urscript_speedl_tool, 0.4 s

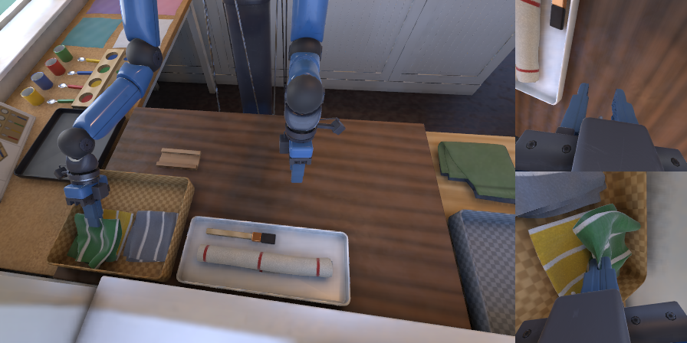R -491 648 219, -7 76 -64, -10 -64 -76, 3. L 64 583 320, -2 97 -25, 1 25 97, 34. Base. Camera 1540, -6 87 49, 100 6 0

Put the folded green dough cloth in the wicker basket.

speedl(in_tool([-0.002, -0.055, -0.001, -0.08, 0.01, 0.00]), a=5) # right
rq_move(253) # right
speedl(in_tool([0.000, 0.000, 0.000, 0.00, 0.00, 0.00]), a=5) # left
rq_move(163) # left
set_base([0.000, 0.000, 0.000])
